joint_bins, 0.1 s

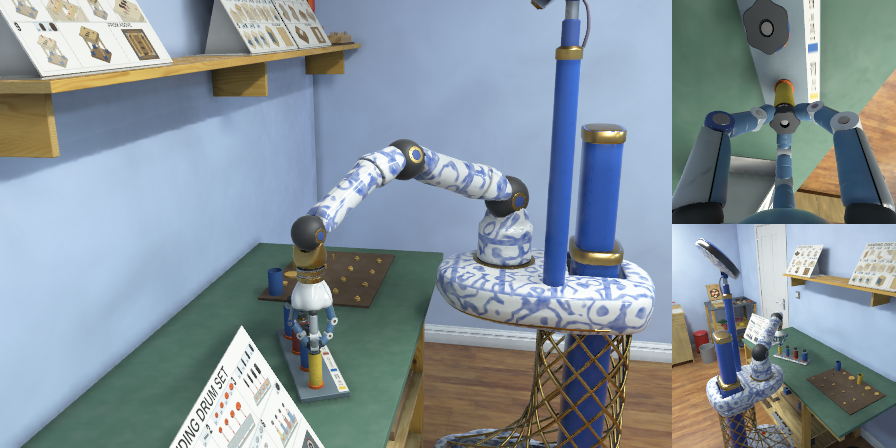R joints -38 61 26 59 -25 65 -107, 448 471 118, -1 0 -100, -98 18 1, 23, tips 0 -19 145, 17 10 146, -17 10 145. Torso joints 533. Base. Camera 43 1728 772, 26 -93 -28, -97 -26 -3

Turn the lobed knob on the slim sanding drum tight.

124 127 120 128 136 126 167 15 128 128 128 128 128 128 128 128 128 128 128 128 128
